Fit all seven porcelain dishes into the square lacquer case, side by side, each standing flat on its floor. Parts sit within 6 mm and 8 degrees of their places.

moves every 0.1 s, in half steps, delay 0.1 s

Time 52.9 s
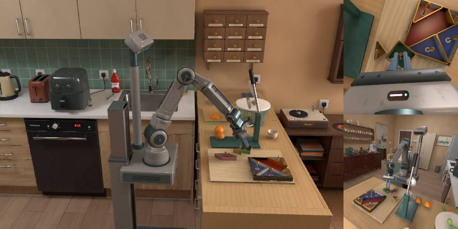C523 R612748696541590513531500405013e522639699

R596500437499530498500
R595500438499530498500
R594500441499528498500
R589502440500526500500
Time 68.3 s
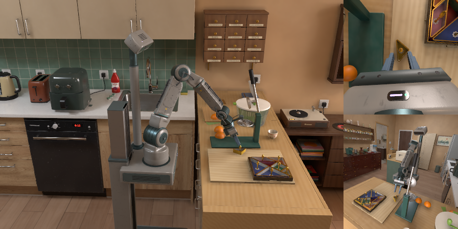C523 R604758721544589504509500400037e516643722

R519538502
R513528500
R509518500
R504510500
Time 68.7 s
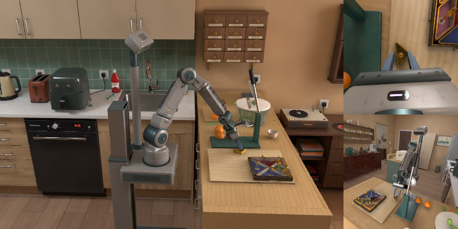C523 R607764722545589504509500400037e522645721

hold
hold
R500500500500500500463
R500500500
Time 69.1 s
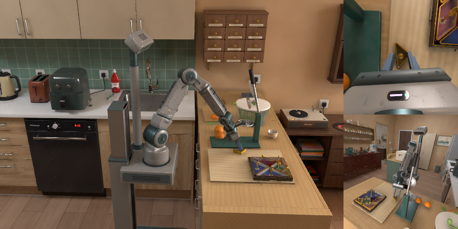C523 R607765722545589504509500400034e523646721

hold
hold
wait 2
R500474500
R503446496
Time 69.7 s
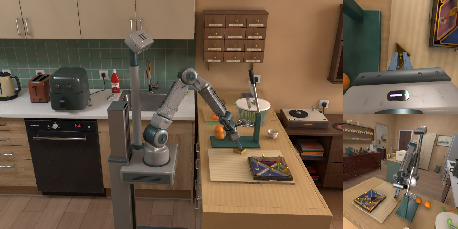C523 R607765722544590504509500400013e523646721

R506420490500504500500
R518408476500506500500e457480503
R536420454500506500500
R554442431500508500500
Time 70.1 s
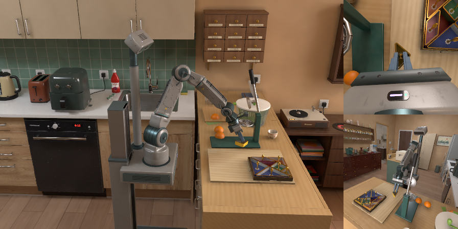C523 R610748718544590503506500400013e515642723

R565470417500508500500
R569490412499506498500
R570500410499506498500
R570502410500508500500
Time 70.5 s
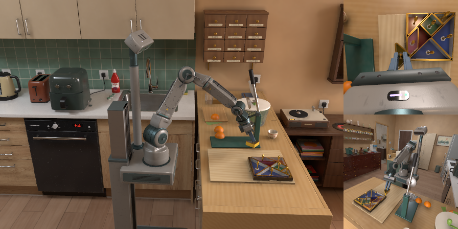C523 R623742701545589500501500400013e522644718

R566508414500508500500
R561516418499506498500
R548534438501506497500
R533548458
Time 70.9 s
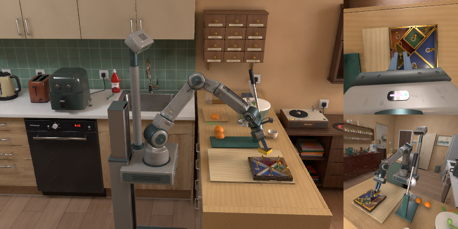C523 R637745683545589498496500400013e536651712

R517548479500504500500
R505540491
R501524497
R499512498
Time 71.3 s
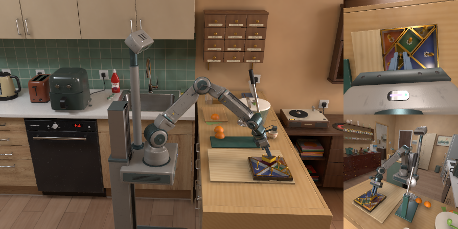C523 R641755679545589497493500400013e544657709

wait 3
R500500500
hold
hold
R500502500
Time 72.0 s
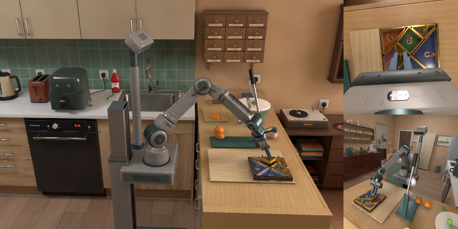C523 R640755679545589497493500400013e544658709

R498506501
R498510501
R499512498
R499512498
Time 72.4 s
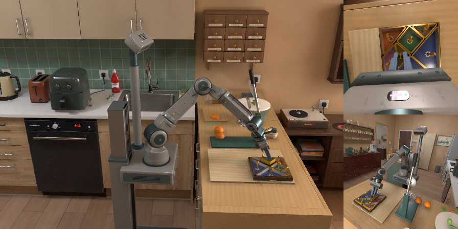C523 R640757679545589497493500400013e544658709

R500510500
R500510500501500502500
R500512500
R500512500500500500500
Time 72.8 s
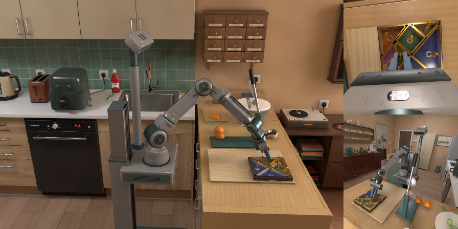C523 R640759679544590497493500400013e546659708

R500512500
R499510498
R499510498
R500510500
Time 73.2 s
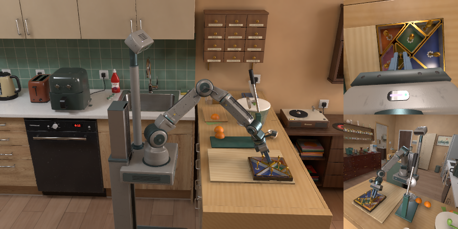C523 R640762679544590497493500400013e547660708

R500510500
R500508500
hold
hold
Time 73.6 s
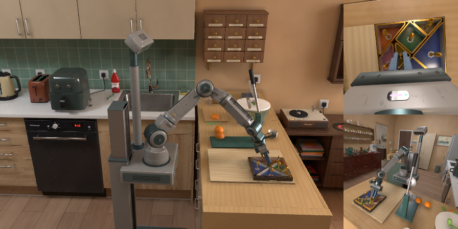C523 R640763679545589497493500400013e547661707

R500500500500500500500
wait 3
R500500500500500500524
hold
hold
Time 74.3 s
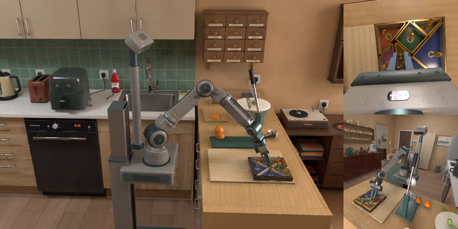C523 R640763679545589497493500400033e547661707

hold
R500494500
R500472500
R498446501
R490422502
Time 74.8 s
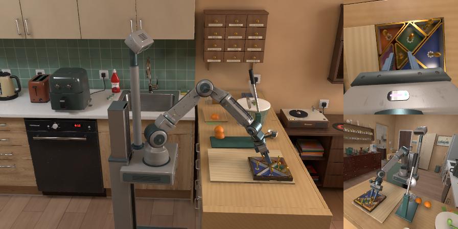C523 R640761679545589497493500400037e546660708

R480408500501500502540
R467406500501500502540
R459416502500500500540
R460430504500500500537
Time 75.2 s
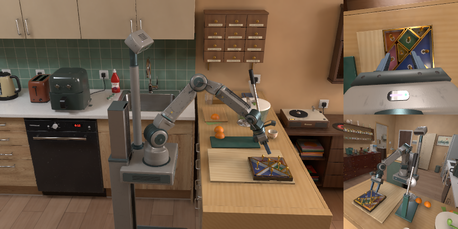C523 R635741679544590497493500400077e534649710

R465444501
R476458500
R482470500
R491486500
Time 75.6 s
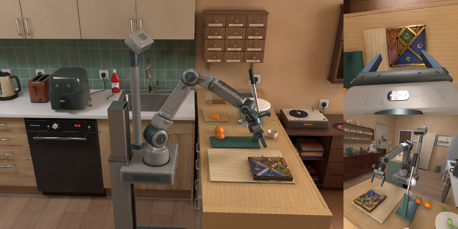C523 R629731679544590497493501400110e527644710

R497496499
hold
hold
hold
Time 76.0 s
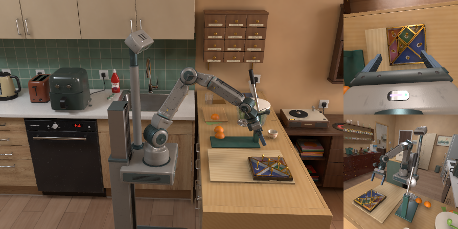C523 R628729679544590497493500400110e526643709

hold
hold
hold
hold
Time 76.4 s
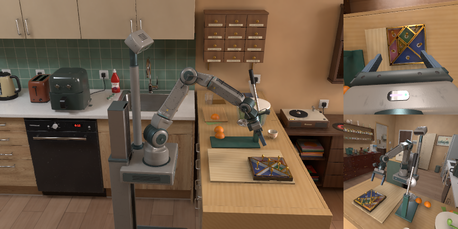C523 R628729679544590497493500400110e526643709

hold
hold
hold
hold
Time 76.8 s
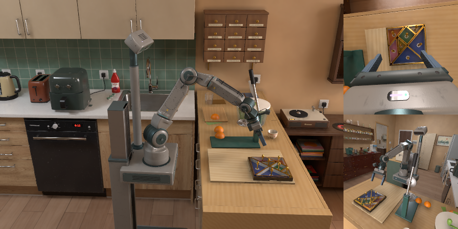C523 R628729679544590497493500400110e526643709

done
